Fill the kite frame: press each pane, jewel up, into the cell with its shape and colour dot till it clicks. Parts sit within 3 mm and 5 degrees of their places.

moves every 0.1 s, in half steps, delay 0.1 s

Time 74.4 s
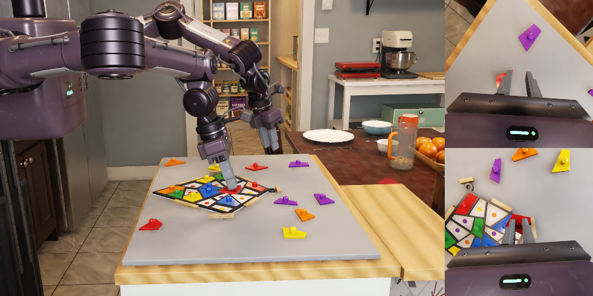C516 R500595485531595496485500401013e459505423 L541593556526595515549501413027e462502581

R425518545500528500500e519464576 L559516528500538497500e514548485
R452512527501518502500e511480552 L536510514499524498500e510534484
Re504494520 L511502504
R495500497 L497498497502502499500
hold
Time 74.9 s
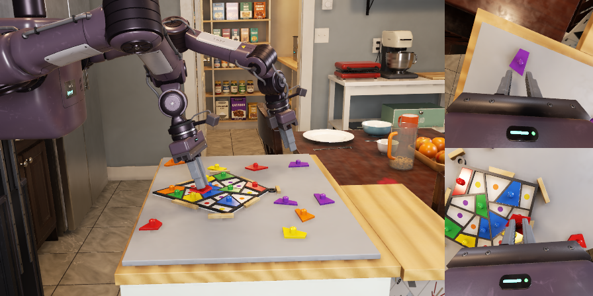C516 R487598493529595491469500405013e461499434 L552595562529595508528500404027e464508580

hold
R498500501
hold
hold
L494498500
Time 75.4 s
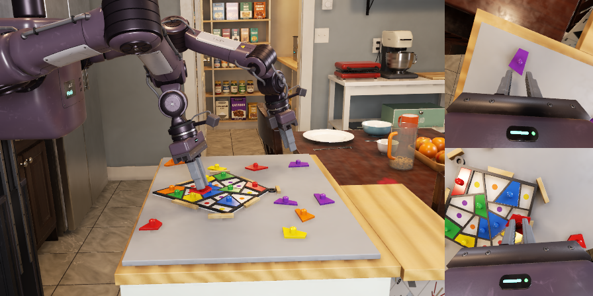C516 R486598493529595491469500405013e461499434 L552595561530595509528500404027e463508580

hold
hold
hold
R506510498 L508508503
R511522498 L519520507
